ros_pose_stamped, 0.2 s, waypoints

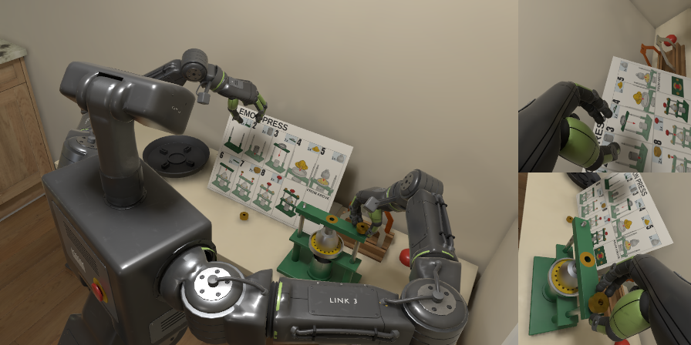R 519 -188 241, 0 0 -100, 31 95 0, 31, tips 15 24 125, 24 69 125, 6 70 125, -10 40 66, -21 39 59. L 522 238 334, 31 2 -95, -73 64 -23, 34, tips 14 -22 124, 24 -71 125, 6 -71 125, -10 -40 66, -21 -39 60. Base. Camera -208 -533 977, 56 55 -62, 73 -68 7
right_pose: {position: {x: 0.5194, y: -0.1879, z: 0.2410}, orientation: {x: -0.157, y: -0.988, z: 0.002, w: 0.002}}
right_gripper: {position: 0.0308}
right_thumb: {thumb_x: 0.0150, thumb_y: 0.0238, thumb_z: 0.1245}
right_index: {index_x: 0.0238, index_y: 0.0694, index_z: 0.1254}
right_middle: {middle_x: 0.0065, middle_y: 0.0698, middle_z: 0.1250}
right_ring: {ring_x: -0.0096, ring_y: 0.0403, ring_z: 0.0658}
right_little: {little_x: -0.0210, little_y: 0.0393, little_z: 0.0593}
left_pose: {position: {x: 0.5218, y: 0.2378, z: 0.3338}, orientation: {x: -0.418, y: 0.895, z: -0.059, w: 0.147}}
left_gripper: {position: 0.0341}
left_thumb: {thumb_x: 0.0145, thumb_y: -0.0221, thumb_z: 0.1242}
left_index: {index_x: 0.0237, index_y: -0.0714, index_z: 0.1250}
left_middle: {middle_x: 0.0060, middle_y: -0.0711, middle_z: 0.1251}
left_ring: {ring_x: -0.0096, ring_y: -0.0399, ring_z: 0.0657}
left_little: {little_x: -0.0215, little_y: -0.0388, little_z: 0.0596}
base: {forward: 0.0000, left: 0.0000, turn_left: 0.000}

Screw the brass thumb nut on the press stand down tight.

right_pose: {position: {x: 0.5203, y: -0.1855, z: 0.2409}, orientation: {x: 0.125, y: -0.992, z: 0.001, w: 0.003}}
right_gripper: {position: 0.0315}
right_thumb: {thumb_x: 0.0149, thumb_y: 0.0240, thumb_z: 0.1246}
right_index: {index_x: 0.0238, index_y: 0.0695, index_z: 0.1253}
right_middle: {middle_x: 0.0065, middle_y: 0.0699, middle_z: 0.1250}
right_ring: {ring_x: -0.0097, ring_y: 0.0403, ring_z: 0.0654}
right_little: {little_x: -0.0209, little_y: 0.0389, little_z: 0.0575}
left_pose: {position: {x: 0.5224, y: 0.2392, z: 0.3330}, orientation: {x: -0.418, y: 0.895, z: -0.060, w: 0.147}}
left_gripper: {position: 0.0353}
left_thumb: {thumb_x: 0.0146, thumb_y: -0.0214, thumb_z: 0.1242}
left_index: {index_x: 0.0237, index_y: -0.0719, index_z: 0.1251}
left_middle: {middle_x: 0.0059, middle_y: -0.0705, middle_z: 0.1247}
left_ring: {ring_x: -0.0096, ring_y: -0.0398, ring_z: 0.0656}
left_little: {little_x: -0.0218, little_y: -0.0398, little_z: 0.0583}
base: {forward: -0.0001, left: 0.0000, turn_left: 0.000}
